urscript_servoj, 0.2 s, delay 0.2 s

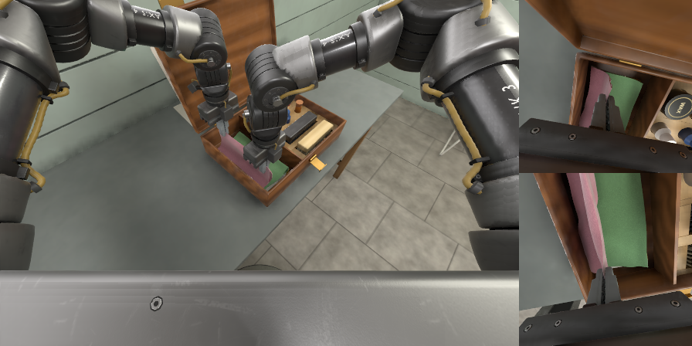R joints 105 1 -111 104 -66 10 148, 448 -13 102, 0 1 -100, 71 -70 -1, 3. L joints 109 7 -125 82 -60 23 -150, 586 117 113, -1 0 -100, 71 -70 0, 2. Torso joints 700. Base. Head 0 57. Camera 120 0 582, 54 0 -84, 0 -100 0
servoj([1.8339, 0.0106, -1.9364, 1.8200, -1.1510, 0.1693, 2.5745]) # right
rq_move(249) # right
servoj([1.8945, 0.1279, -2.1870, 1.4274, -1.0459, 0.4010, -2.6163]) # left
rq_move(250) # left
set_torso([0.700])
set_base([0.000, 0.000, 0.0000])
set_head([0.0006, 0.9988])

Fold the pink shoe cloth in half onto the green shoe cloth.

servoj([1.8089, 0.0318, -1.9619, 1.7960, -1.1405, 0.1496, 2.5285]) # right
rq_move(255) # right
servoj([1.8522, 0.0755, -2.2069, 1.3313, -1.0314, 0.4149, -2.6429]) # left
rq_move(254) # left
set_base([0.000, 0.000, -0.0001])
